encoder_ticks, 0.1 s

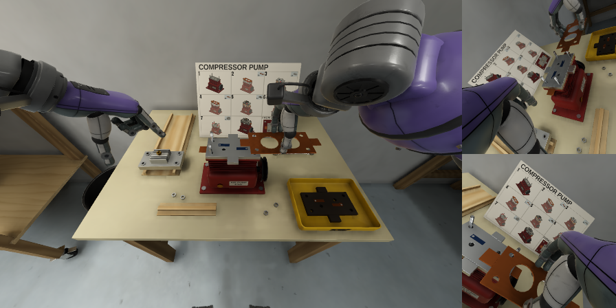R joints 106 45 -59 134 58 -106 74, 454 -116 232, 0 0 -100, 100 1 0, 56, tips 14 11 124, 21 80 125, 4 83 125, -12 75 121. L joints 117 78 -68 132 94 -69 13, 414 197 247, 0 1 -100, -73 68 1, 67, tips 15 10 123, 16 -102 125, 6 -43 74, -10 -41 66. Torso joints 379. Base. Head 0 48. Camera 181 0 476, 67 0 -74, 0 -100 0
3252,2560,1378,3574,2713,844,2892,56,14,11,124,21,80,125,4,83,125,-12,75,121,3375,2933,1277,3551,3119,1269,2196,67,15,10,123,16,-102,125,6,-43,74,-10,-41,66,379,0,0,2048,2047,2593

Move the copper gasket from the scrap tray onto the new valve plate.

3340,2460,1258,3497,2701,872,2971,41,17,33,121,21,68,124,4,77,125,-13,76,121,3372,2934,1276,3552,3118,1272,2196,68,15,10,123,16,-104,124,6,-44,74,-10,-41,65,379,0,0,2048,2047,2593
